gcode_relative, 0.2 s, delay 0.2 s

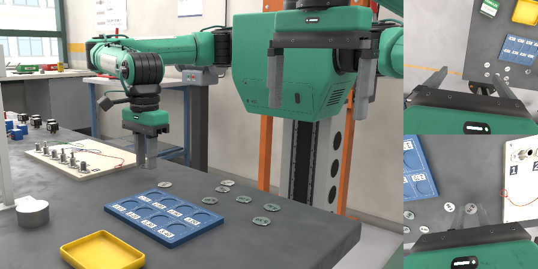R 561 -71 41, -1 0 -100, 0 -100 0, 30. L 602 344 224, 0 0 -100, 0 -100 0, 110. Camera 1060 563 298, -71 -66 -23, -68 73 1

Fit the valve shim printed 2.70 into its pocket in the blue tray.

T1 G91 G1 X19.7 Y33.1 Z0.4 A0.0 B0.0 C0.0 S20.5
T2 G91 G1 X0.1 Y-0.1 Z0.0
